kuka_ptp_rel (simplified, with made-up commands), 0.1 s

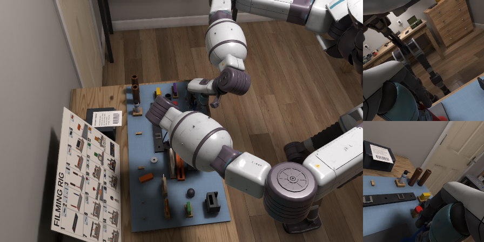R joints 119 35 -97 124 54 -114 132, 644 -106 113, 7 -6 -100, 66 -74 9, 5, tips 21 45 154, 34 71 154, 9 71 154. L joints 122 30 -100 86 127 -105 -123, 652 102 116, -9 -1 -100, 100 0 -9, 5, tips 23 -45 153, 34 -69 154, 9 -72 155. Torso joints 404. Base. Camera 828 760 1167, -9 -60 -79, -99 13 1

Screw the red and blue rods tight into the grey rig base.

R: PTP_REL {A1 0.85, A2 0.93, A3 -1.35, A4 1.17, A5 -1.84, A6 2.80, A7 -3.72}
R: GRIP(6.6)
R: SET_thumb({thumb_x -0.1, thumb_y -1.1, thumb_z 0.3})
L: PTP_REL {A1 -0.23, A2 1.07, A3 0.19, A4 0.33, A5 1.19, A6 2.27, A7 3.38}
L: GRIP(6.6)
L: SET_thumb({thumb_x 0.5, thumb_y 1.1, thumb_z 0.3})
SET_torso({t1 1.1})
